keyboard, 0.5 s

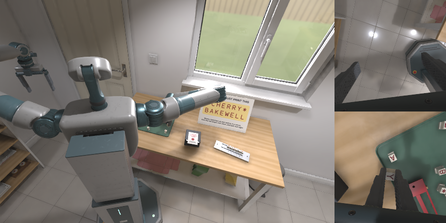R 48 1008 952, 0 100 1, -63 -1 78, 18. L -784 655 892, 0 100 0, 98 0 18, 128. Base. Camera 1112, 3 67 74, 100 -4 0

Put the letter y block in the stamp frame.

R> d114 r25 s35 e18 j1 x18
